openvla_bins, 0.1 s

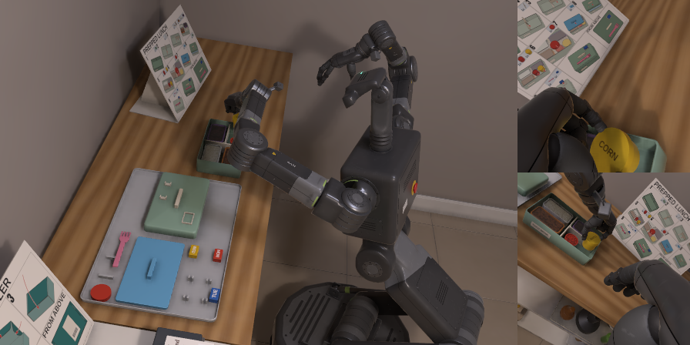R 265 -296 2088, -12 77 63, -99 -16 1, 96, tips 15 -12 123, 21 106 124, 4 106 125, -13 107 122, -28 104 102. L -66 -194 2177, -8 67 74, 56 64 -52, 32, tips 15 -13 124, 15 -76 125, 6 -45 63, -10 -42 56, -22 -42 51. Base. Camera 1321, 12 -77 -62

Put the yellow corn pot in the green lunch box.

128 128 128 128 128 128 255 128 128 128 128 128 128 128 128 128 128 128 128 128 128 128 128 131 131 129 128 128 44 128 128 128 128 128 128 128 128 128 128 128 128 128 128 128 128 128 128
